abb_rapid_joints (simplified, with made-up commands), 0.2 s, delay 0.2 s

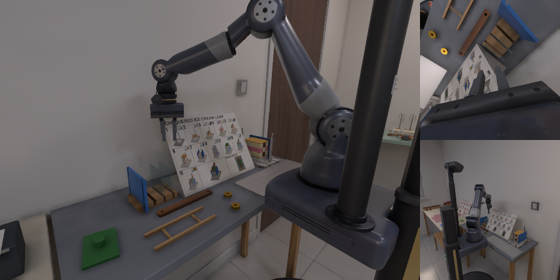R joints -40 40 69 0 71 -111, 457 336 216, 0 -1 -100, 47 88 -1, 26. Torso joints 526. Base. Camera -186 622 385, 78 -57 -25, -59 -81 0
MoveAbsJ [-40.4,40.4,68.7,-0.3,71.3,-111.3], v10, fine, tool0;
g_MoveTo 26.2;
Set_torso [526.4];
Set_base [0.0,0.0,0.0];

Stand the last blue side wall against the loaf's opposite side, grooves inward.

MoveAbsJ [-48.2,52.1,54.5,-0.1,73.8,-128.6], v300, fine, tool0;
Set_base [0.0,0.1,0.0];
